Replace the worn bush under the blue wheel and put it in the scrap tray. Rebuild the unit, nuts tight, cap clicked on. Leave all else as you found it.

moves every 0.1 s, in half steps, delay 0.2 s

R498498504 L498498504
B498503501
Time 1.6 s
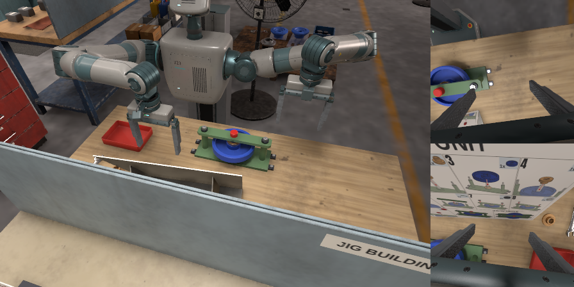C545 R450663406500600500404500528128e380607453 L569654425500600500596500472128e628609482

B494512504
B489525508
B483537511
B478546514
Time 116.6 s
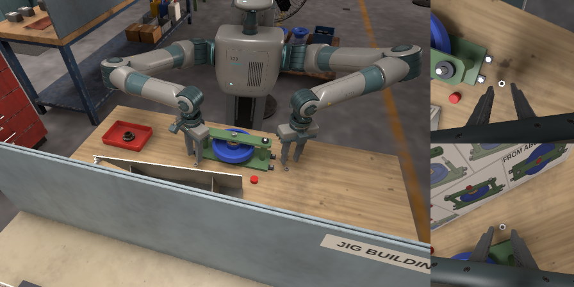C545 R478692423500600500431500572040e407627470 L567692417500600500597500524040e646606445

hold
R498518504 L499516502
R498536504498502499500 L499534502
R500552504 L499550502
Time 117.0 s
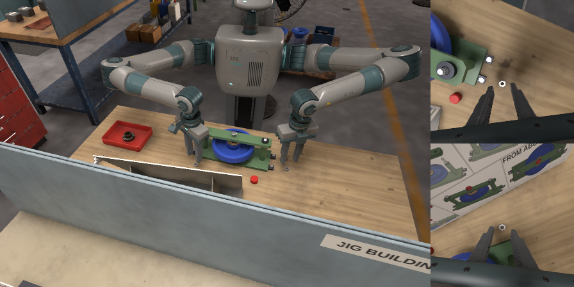C545 R478692423500600500431500572040e407627471 L567692418500600500597500524040e645606445

R501554503 L500554500
R501546503 L502546501e492520488
R501536503 L501536503
L501520503
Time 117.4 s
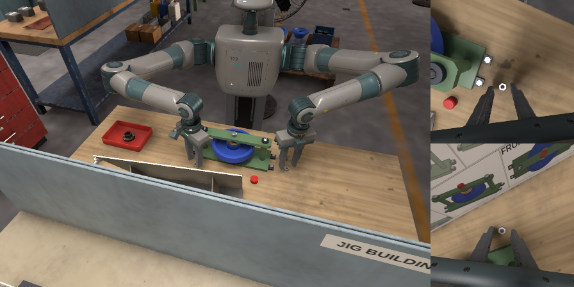C545 R477700423500600500431500573040e406631470 L567700417500600500597500523040e645610443

R499510502
hold
hold
hold
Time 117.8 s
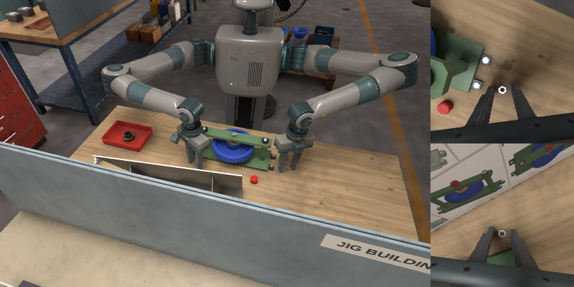C545 R477704423500600500431501573040e406634470 L567704417500600500597500524040e644611442

R501498503500500500460 L499498502500500500460
hold
hold
hold
hold
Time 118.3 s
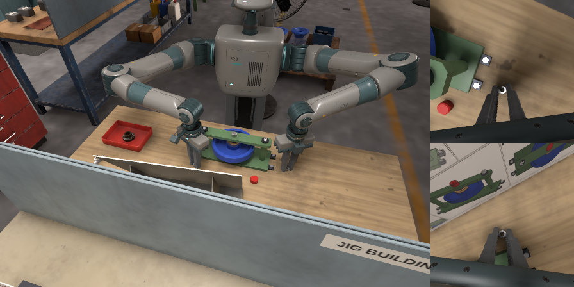C545 R478704423500600500431500573016e406634470 L567704417500600500597500524016e644611442

hold
R499478502500498500500 L501480503
R499456502500494500500e504470502 L501456503500498500500
R499420502499482502500e506456502 L499418502500490500500
R499392502499468502500e509442504 L499390502500482500500
R500372504500454500500 L499370502500474500500
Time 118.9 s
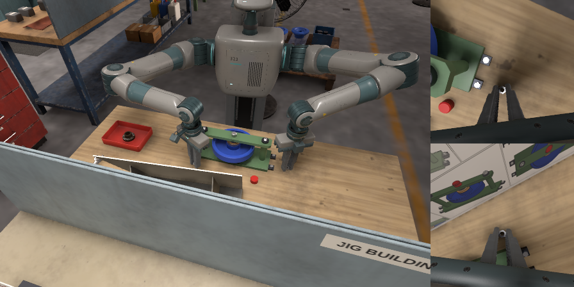C545 R477701423500600500430500571016e406630471 L567700417500600500597500524016e645609444

R500364504500444500500 L498364504500470500500
R503362510500438500500 L492362508500466500500e488432530
R507366520500434500500 L484366513501464498500e476428527
R516376541501432503500 L462374523501464498500e459426522
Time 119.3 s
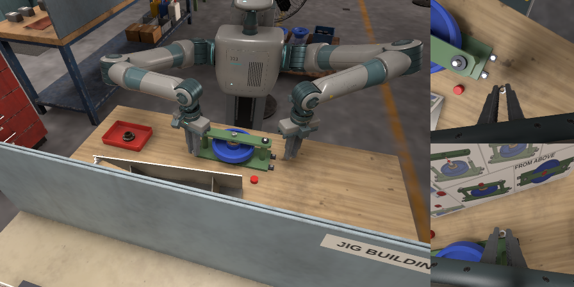C545 R477683423500600499417501555016e407623472 L567683417500600500593501536016e645601448

R524392564501434503500 L440392536501464498500e442428515
R533426587501436503500 L416426547500466500500e426436506
R540462603502442501500 L402460555500468500500
R537502595503452499500 L408500551500474500500
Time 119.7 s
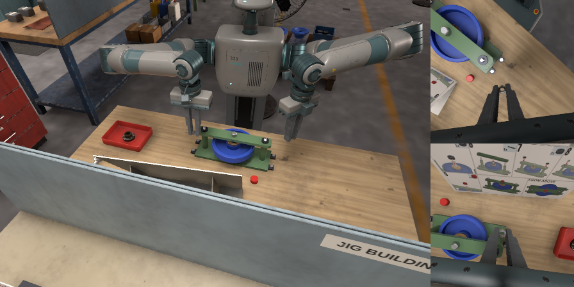C545 R480663428500600499402500520016e409613473 L562662420500600500584500554016e640589452

R529526577503464499500 L427526541500480500500
R519536549503478499500 L455536525
R511534526501486498500e494518498 L478534512501494503500
R506522511500494500500 L493522506
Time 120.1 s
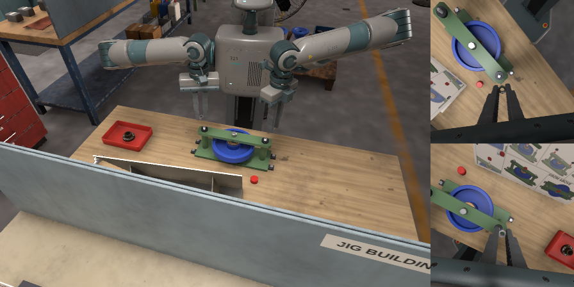C545 R485661444500600499401500489016e409612474 L546660428501600500574499567016e626582451

L500510504499498502500
R503502503500500500500
hold
hold
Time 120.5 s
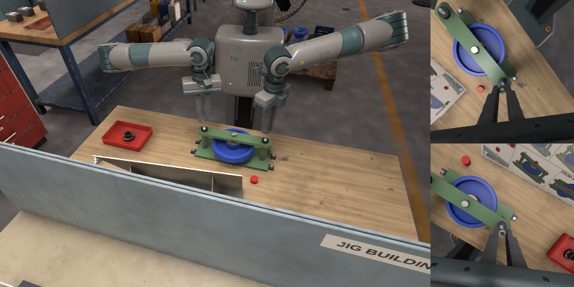C545 R486664446500600500401500485016e408613474 L544664429500600500573500569016e626583450

R499498502
R499506502 L499506502
R499520502 L499520502
R502532501 L501534503
R500538500 L501538503
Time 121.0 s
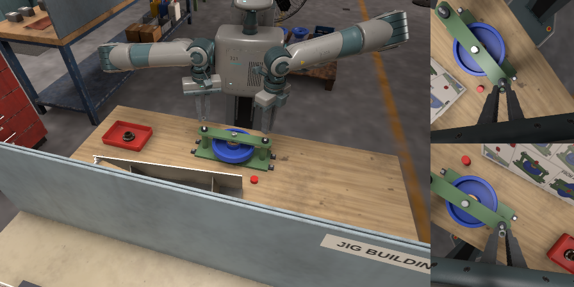C545 R486665446500600500401500485016e408613474 L544664429500600500572500569016e626583450

R502534501 L501536503
R501528503 L502528501
R501522503 L501522503
R501518503 L501518503e496506494
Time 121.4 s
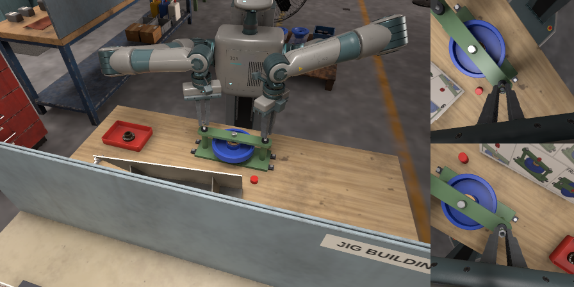C545 R486670446500600500401500485016e408617473 L544670429500600500572500569016e625585448

R501514503 L501514503
hold
hold
hold
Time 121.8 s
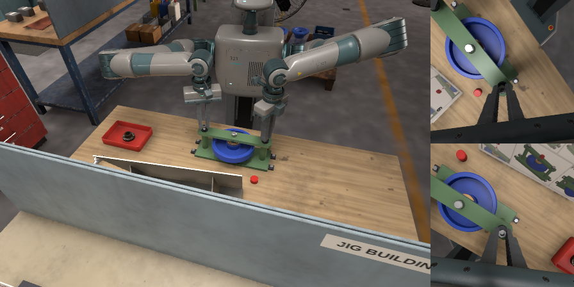C545 R487674446500600500401500485016e407619473 L544674429500600500573500569016e625586447

R499502502500542500500e500490504 L500502500500544500500
R499502502500584500500 L500502500500590500500
R499502502500618500500 L500502500500626500500e511548474
R499502502500630500500 L500502500500638500500
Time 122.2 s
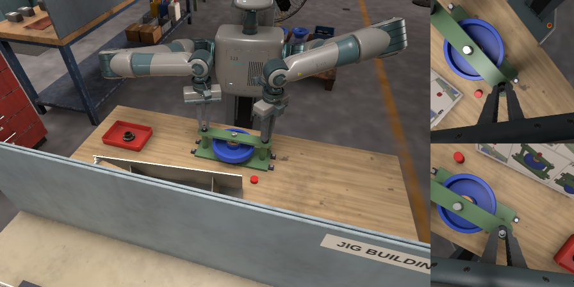C545 R487674446500600500400500496016e407619473 L544674429500600500580500561016e625586447

R499502502500634500500e502468512 L500502500500642500500e511548474
R499500502500636500500 L500502500500644500500
R499500502500636500500 L500502500500644500500e507546477
R499500502500636500500 L500502500500644500500
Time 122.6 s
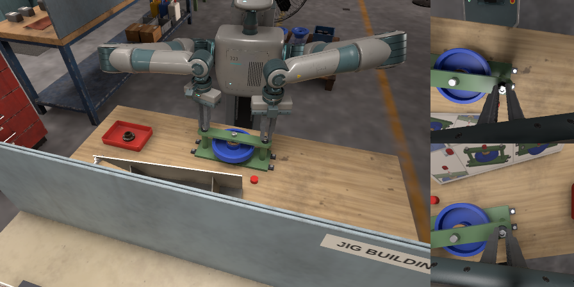C545 R487674446500600500422500562016e407614475 L544674429500600500599500489016e627594443

R499500502500634500500e504466512 L500500500500644500500
R499500502500634500500 L500500500500644500500
R499500502500634500500e505464513 L500500500499644502500e503542482
R499500502500634500500 L500500500499644502500
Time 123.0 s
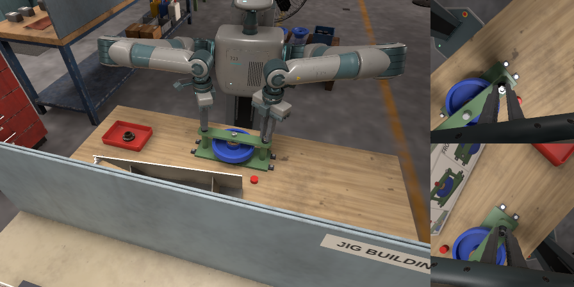C545 R487674446500600500487500599016e408609477 L544674429500600500561500420016e628601439

R499500502500634500500e507464514 L500500500499644502500
R499500502500634500500 L500500500500644500500
R499500502500634500500 L500500500500642500500e497536486
R499500502500634500500 L500500500500642500500
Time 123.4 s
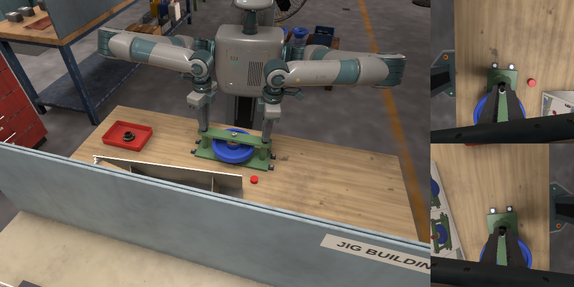C545 R487674446500600500558500581016e409603479 L544674429500600500484500401016e629607437

R499500502500634500500e513460516 L500500500500642500500
R499500502500634500500 L500500500499644502500
R499500502500634500500 L500500500499644502500e498536488
R499500502500634500500 L500500500499644502500
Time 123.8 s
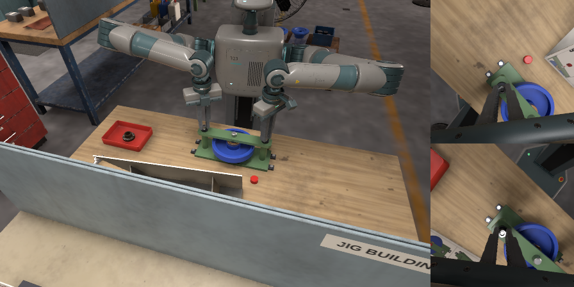C545 R487674446500600500598500519016e410596481 L544674429500600500418500443016e628613435

R499500502500634500500 L500500500500644500500
R499500502500634500500e524456516 L500500500500644500500e496534490
R499500502500634500500 L500500500499642502500
R499500502500628500500 L500500500499636502500
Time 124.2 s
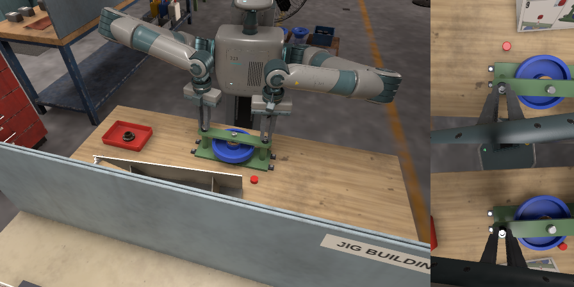C545 R487674446500600500584500446016e412590484 L544674429500600500402500520016e628619433

R499500502500592500500 L500500500499598502500
R499500502500552500500 L500500500500556500500
hold
hold
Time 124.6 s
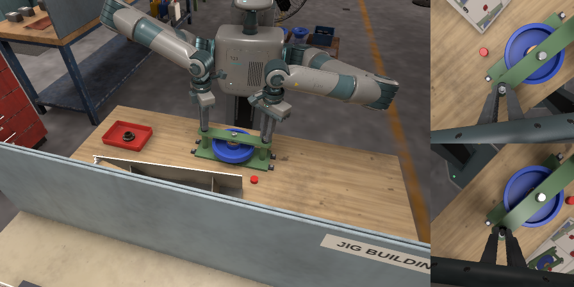C545 R487674446500600500535500406016e416583488 L544674429500600500437500577016e627623431

hold
hold
L499498502
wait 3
L499498502500500500500
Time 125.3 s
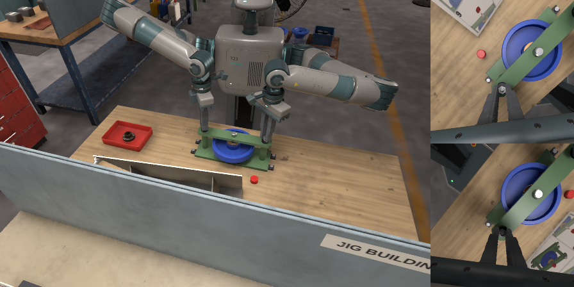C545 R487674446500600500530500405016e416582488 L544674429500600500441500581016e627624431

hold
hold
hold
R499500502500500500511 L499498502500500500511
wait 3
R501496503500488500500 L501498503500488500500e503488503
